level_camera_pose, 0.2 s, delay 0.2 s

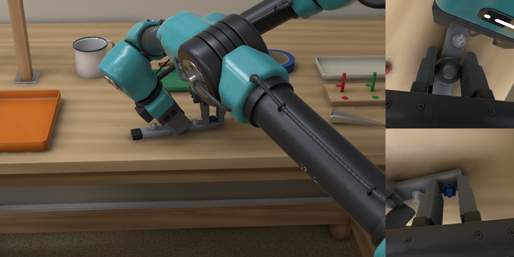R 45 716 1224, 1 100 0, 98 -1 20, 22. L -30 718 1208, 57 78 23, 37 0 -93, 33. Camera 746, 0 52 85, 100 0 0
R511679556501600500598499520022 L492680552557578523537500407033

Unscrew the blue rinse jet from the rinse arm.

R511679556501600500591499458000 L492680552558578523537500407000
